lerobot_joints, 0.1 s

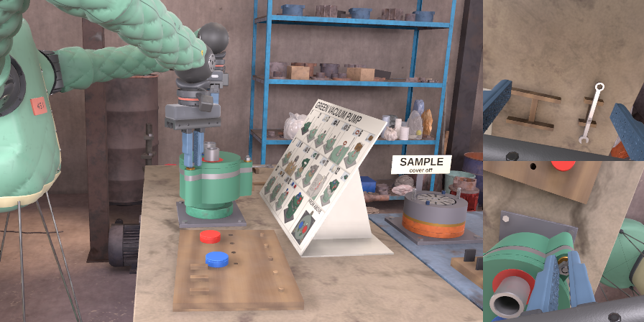R joints -42 121 44 136 104 -72 -53, 531 -271 151, 0 0 -100, -87 -49 0, 12. L joints 99 46 -85 126 -79 96 -96, 593 120 207, 0 0 -100, -6 100 0, 110. Torso joints 548. Camera 508 -1324 389, 12 97 -22, 99 -11 3
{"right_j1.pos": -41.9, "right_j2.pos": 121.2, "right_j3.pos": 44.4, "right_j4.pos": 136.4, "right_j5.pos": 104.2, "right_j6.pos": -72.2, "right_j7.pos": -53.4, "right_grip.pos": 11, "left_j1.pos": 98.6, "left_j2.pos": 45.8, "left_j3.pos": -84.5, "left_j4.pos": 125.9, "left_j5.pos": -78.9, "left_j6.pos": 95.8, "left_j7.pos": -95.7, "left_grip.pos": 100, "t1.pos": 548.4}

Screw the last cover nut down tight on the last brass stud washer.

{"right_j1.pos": -40.6, "right_j2.pos": 121.6, "right_j3.pos": 43.3, "right_j4.pos": 136.7, "right_j5.pos": 104.7, "right_j6.pos": -71.7, "right_j7.pos": -35.9, "right_grip.pos": 7, "left_j1.pos": 98.6, "left_j2.pos": 45.8, "left_j3.pos": -84.4, "left_j4.pos": 125.9, "left_j5.pos": -78.7, "left_j6.pos": 95.9, "left_j7.pos": -95.7, "left_grip.pos": 100, "t1.pos": 546.9}
